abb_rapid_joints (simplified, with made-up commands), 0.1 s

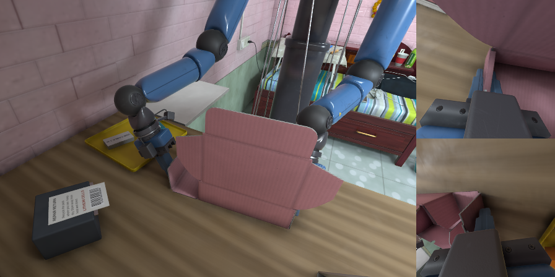R joints 19 28 55 26 -92 -20, 562 -280 830, 0 47 -89, 0 -89 -47, 0. L joints -25 6 83 -17 -60 30, 560 50 828, 56 1 -83, 0 -100 -1, 13. Torso joints 743. Base. Camera 992 -31 1300, -77 -26 -58, -35 93 5
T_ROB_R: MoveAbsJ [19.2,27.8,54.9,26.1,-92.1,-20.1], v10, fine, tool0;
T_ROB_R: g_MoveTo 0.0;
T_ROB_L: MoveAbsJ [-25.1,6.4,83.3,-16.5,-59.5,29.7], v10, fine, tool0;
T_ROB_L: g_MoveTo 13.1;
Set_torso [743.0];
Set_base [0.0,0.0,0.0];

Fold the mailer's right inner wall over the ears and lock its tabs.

T_ROB_R: MoveAbsJ [19.0,25.9,57.3,26.9,-90.3,-19.8], v100, fine, tool0;
T_ROB_L: MoveAbsJ [-25.1,6.2,82.1,-16.7,-57.1,29.7], v60, fine, tool0;
T_ROB_L: g_MoveTo 3.8;
Set_base [-0.1,-0.1,0.0];
